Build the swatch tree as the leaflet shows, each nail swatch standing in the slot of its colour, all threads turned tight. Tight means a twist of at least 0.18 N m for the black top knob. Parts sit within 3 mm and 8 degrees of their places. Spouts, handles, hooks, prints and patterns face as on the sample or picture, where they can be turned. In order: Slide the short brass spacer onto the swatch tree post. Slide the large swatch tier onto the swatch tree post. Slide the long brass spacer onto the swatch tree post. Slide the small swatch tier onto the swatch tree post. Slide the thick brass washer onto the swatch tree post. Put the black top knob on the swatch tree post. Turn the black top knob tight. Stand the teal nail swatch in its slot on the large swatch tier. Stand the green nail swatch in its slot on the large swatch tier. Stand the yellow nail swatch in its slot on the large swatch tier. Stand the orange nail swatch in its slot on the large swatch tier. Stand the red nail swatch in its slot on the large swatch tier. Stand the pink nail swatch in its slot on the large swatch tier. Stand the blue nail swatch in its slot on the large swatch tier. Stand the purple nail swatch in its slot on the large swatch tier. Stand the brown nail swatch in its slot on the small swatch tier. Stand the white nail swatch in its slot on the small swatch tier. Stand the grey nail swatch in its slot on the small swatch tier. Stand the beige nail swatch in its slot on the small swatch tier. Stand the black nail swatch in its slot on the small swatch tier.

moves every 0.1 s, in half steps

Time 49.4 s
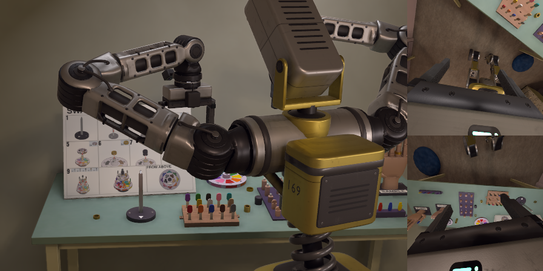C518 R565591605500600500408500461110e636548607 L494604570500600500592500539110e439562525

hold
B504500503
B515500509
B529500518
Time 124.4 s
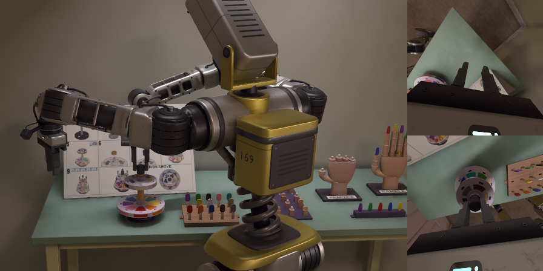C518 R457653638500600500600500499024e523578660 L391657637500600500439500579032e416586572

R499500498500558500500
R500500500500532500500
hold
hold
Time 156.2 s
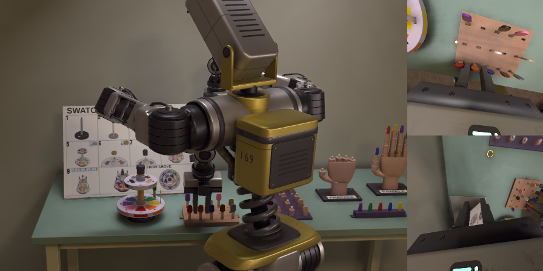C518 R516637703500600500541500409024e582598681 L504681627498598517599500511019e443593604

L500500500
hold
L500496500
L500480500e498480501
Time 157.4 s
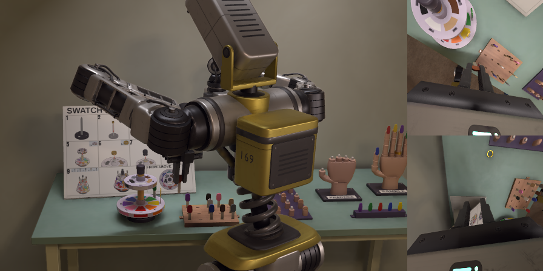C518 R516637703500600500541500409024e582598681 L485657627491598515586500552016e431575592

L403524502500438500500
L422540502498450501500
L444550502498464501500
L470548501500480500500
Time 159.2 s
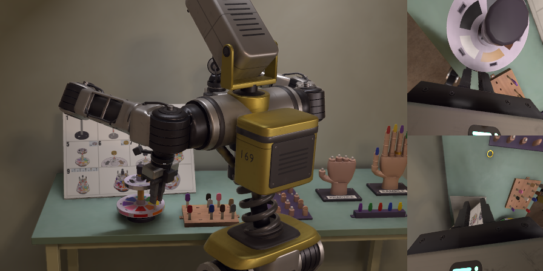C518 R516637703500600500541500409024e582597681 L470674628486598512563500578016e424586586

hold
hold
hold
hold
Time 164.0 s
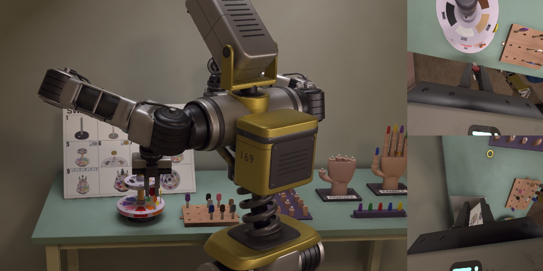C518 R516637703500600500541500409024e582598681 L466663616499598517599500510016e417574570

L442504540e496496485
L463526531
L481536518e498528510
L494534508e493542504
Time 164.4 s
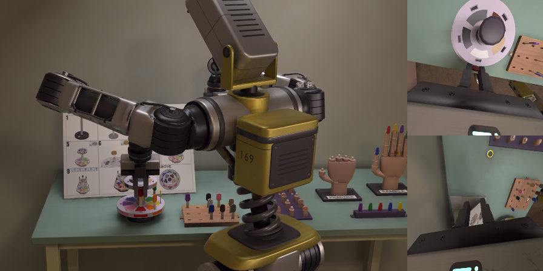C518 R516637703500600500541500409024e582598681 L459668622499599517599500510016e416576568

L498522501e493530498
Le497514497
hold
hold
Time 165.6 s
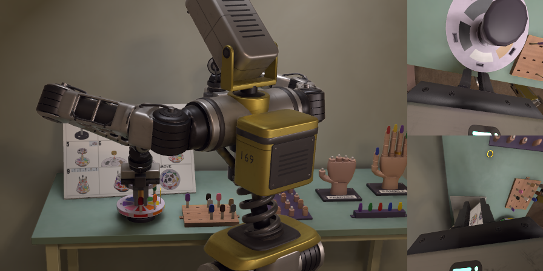C518 R516637703500600500541500409024e582598681 L459674622498598517599500510016e415583569

L499504498499500498500
hold
hold
hold
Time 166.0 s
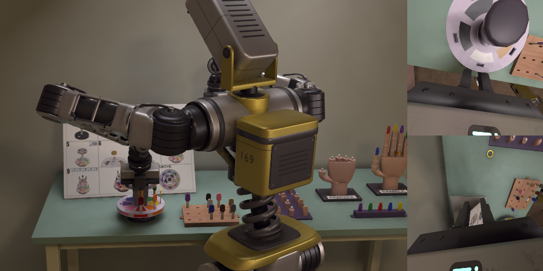C518 R516637703500600500541500409024e582598681 L459674622499599517599499510016e415583569

hold
hold
hold
hold
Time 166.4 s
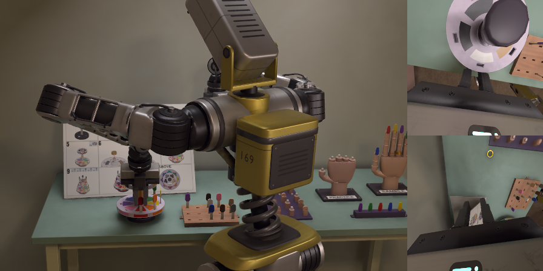C518 R516637703500600500541500409024e582598681 L459674622499599517599499510016e415584569

hold
hold
L499504498500498500508
hold
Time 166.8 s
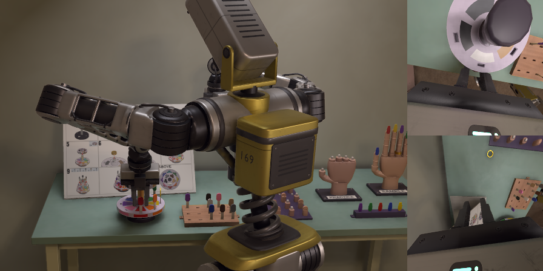C518 R516637703500600500541500409024e582598681 L459675622499599517599499511024e415584569

L502500499500500500500
hold
L500492500
L498474501
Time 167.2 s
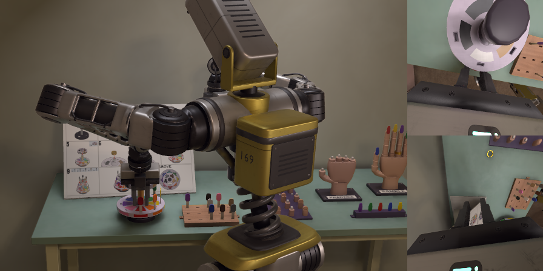C518 R516637703500600500541500409024e582598681 L459673622499599517599499511024e415583569

L501448502
L509422505e504450489
L523410509e510444500
L547418523e524450529
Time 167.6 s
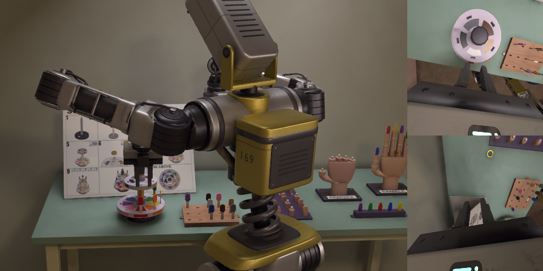C518 R516637703500600500541500409024e582598681 L462657623499598517599499511024e416574567

L571442532
L588480541
L597510545
L599528545e567516600
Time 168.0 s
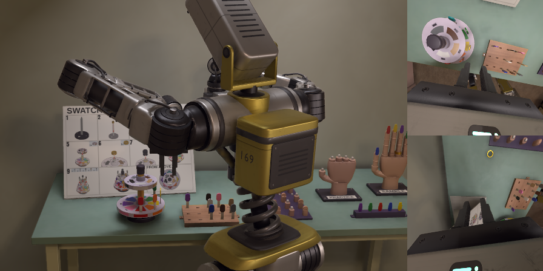C518 R516637703500600500541500409024e582598681 L481654632499599517599500511024e425571583

L597534545e573520592
L595538543
L595540543
L597538545
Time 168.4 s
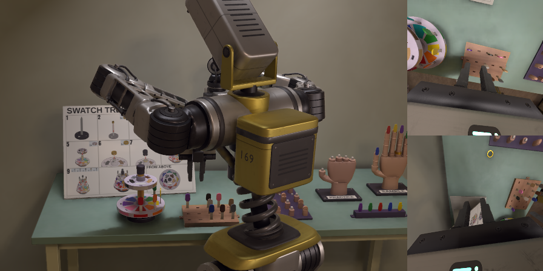C518 R516637703500600500541500409024e582598681 L502662642498599517599500511024e442577601

L592540543
L581548539501500502500e581538545
L564556530e572540534
L535558518e541544518
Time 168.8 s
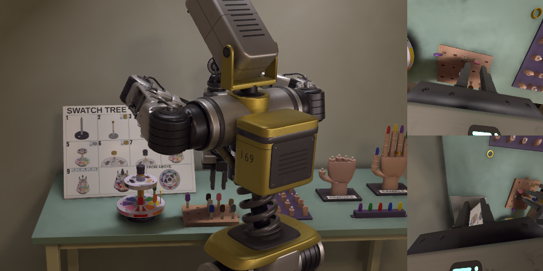C518 R516637703500600500541500409024e582598681 L518673649498599517599501511024e459586612

L511554507e511550504
L498546501e495552497
L497534500e495532497
L499516498e499514498
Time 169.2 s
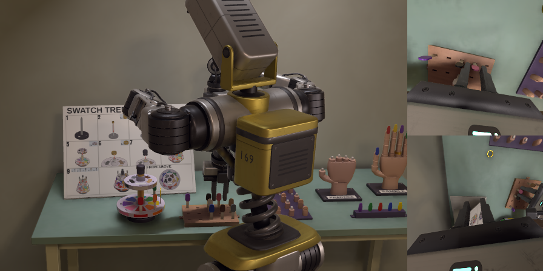C518 R516637703500600500541500409024e582598681 L519681649498599517599500511024e461596612

L500504500e500504500
Le500498500
hold
hold
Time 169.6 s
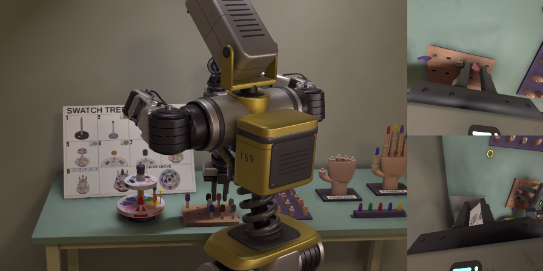C518 R516637703500600500541500409024e582598681 L519681649498598517599500511024e461596612

L500500500500500500490
hold
hold
hold
L500494500
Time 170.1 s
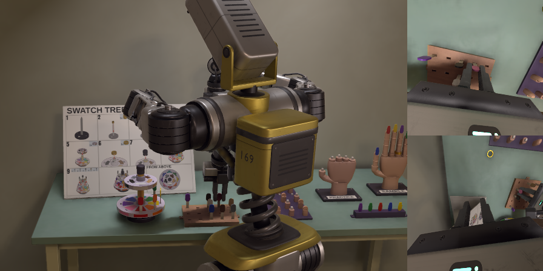C518 R516637703500600500541500409024e582598681 L519681649498598517599500511016e461596612

L500476500
L499454498
L495432494500502500500
L484418484500506500500
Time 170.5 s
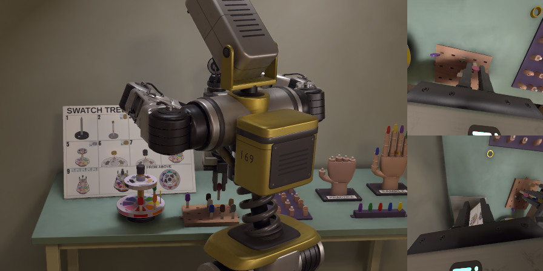C518 R516637703500600500541500409024e582598681 L518670648498598517600500510016e459591612

L466416465500514500500e448440475
L450426448500520500500e433440462
L434442435500524500500e417450447
L424458430500526500500e413460435
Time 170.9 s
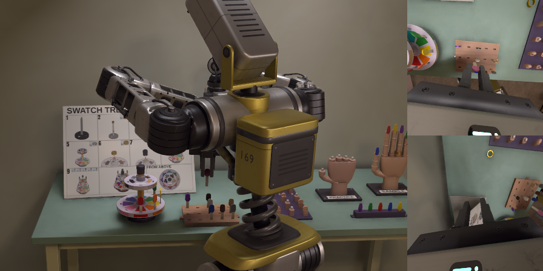C518 R516637703500600500541500409024e582598681 L506655637501598518600500494016e445579604

L418464432497530500500
L414464439497530500500
L408462449498530501500
L405462457498532501500
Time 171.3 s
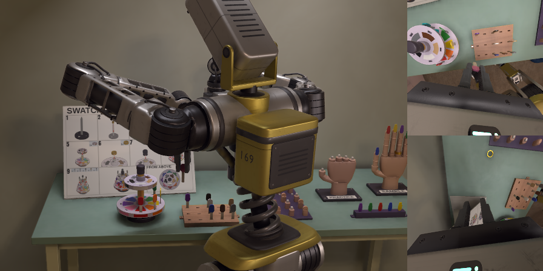C518 R516637703500600500541500409024e582598681 L488647625505598517596500472016e426573585

L401464470498532501500
L395466486500532500500e451498393
L393468500500530500500e466498406
L395482511498528501500
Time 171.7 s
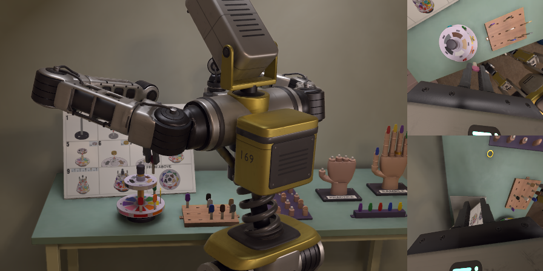C518 R516637703500600500541500409024e582598681 L465640622509598516587500451016e415572562

L402514516498528501500
L413550514500524500500
L438582510501518502500
L461598506500510503500
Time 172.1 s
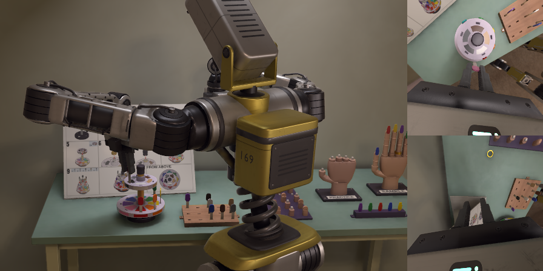C518 R516637703500600500541500409024e582598681 L449652625511598514579500438016e412580555

L481598505500506503500e498540517
L491588502e500532516
L497564500
L500540500
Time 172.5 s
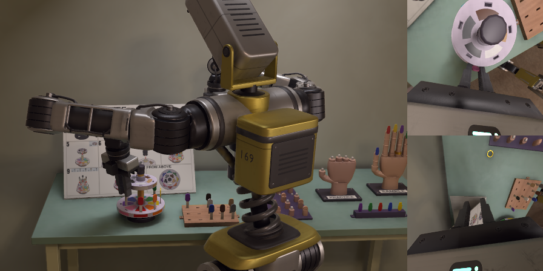C518 R516637703500600500541500409024e582597681 L447669625511599513578500437016e411588558

L501518502
hold
hold
L499504498
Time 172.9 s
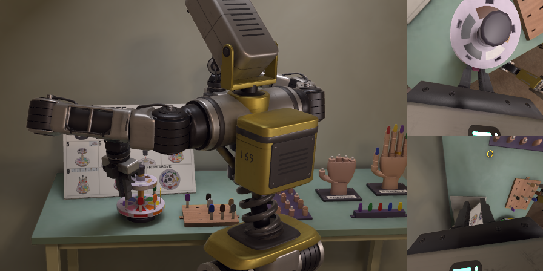C518 R516637703500600500541500409024e582597681 L447670625510599514578500437016e412589558

L499510498
L500514500
L500516500
L500516500
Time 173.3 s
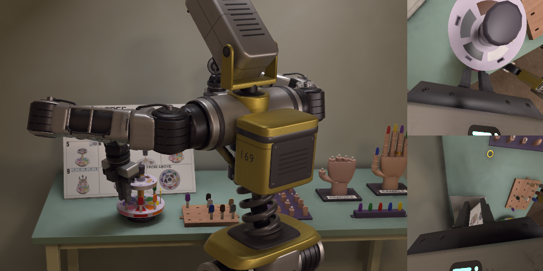C518 R516637703500600500541500409024e582597681 L447673625510599513578500437016e412590559

L500514500
hold
hold
hold
L499504498499500498508
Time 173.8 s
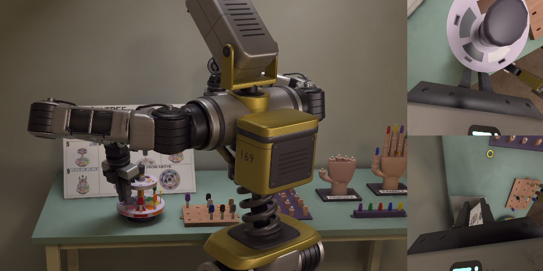C518 R516637703500600500541500409024e582597681 L447674625511598514578500437016e412591559

hold
L500504500500500500500
L500500500
L500488500
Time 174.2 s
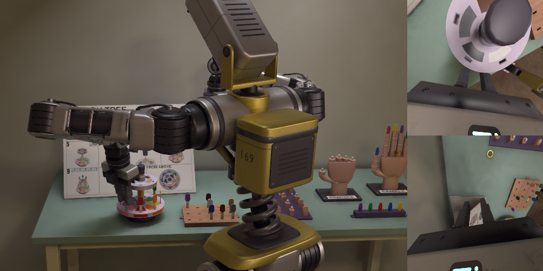C518 R516637703500600500541500409024e582597681 L447675625511598513578500437024e412591559

L500466500
L503438500500502500500
L506412501500506500500e499456486
L514398501500514500500e501450489
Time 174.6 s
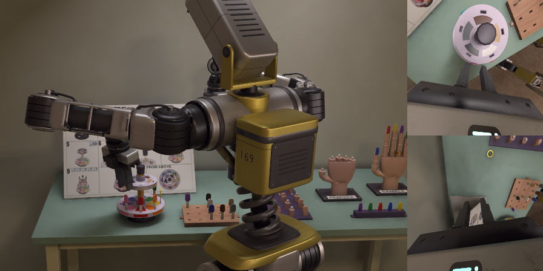C518 R516637703500600500541500409024e582598681 L448660625511598513576500435024e411586557

L527394501500528500500e506454501
L543404501500542500500e508458509
L557420503500556500500
L565442503497564500500
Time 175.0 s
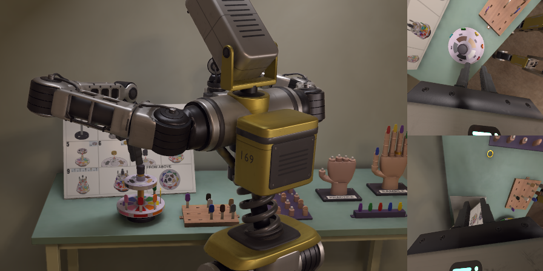C518 R516637703500600500541500409024e582598681 L458640626515598509549501413024e413577558

L568462504497566500500
L567478502500566500500
L565490503500566500500e519496552
L565500503500568500500e523498556
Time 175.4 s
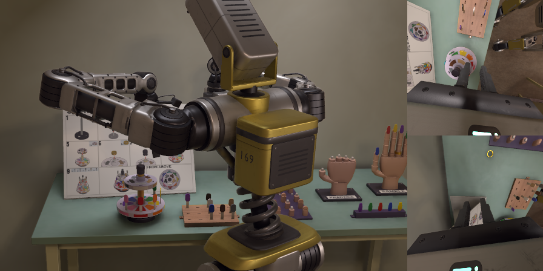C518 R516637703500600500541500409024e582598681 L472636626517599500502500400024e417575569

L565510503500568500500e527500558
L564518502500566500500
L564526502499566498500
L563536505500566497500
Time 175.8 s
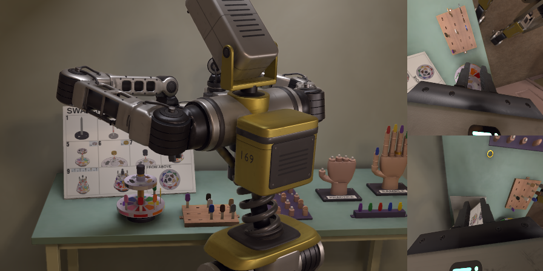C518 R516637703500600500541500409024e582598681 L486640627515598491453499412024e423576582

L562546503502566499500
L562554503500566500500e549526563
L562562503500566500500
L562568503502566499500
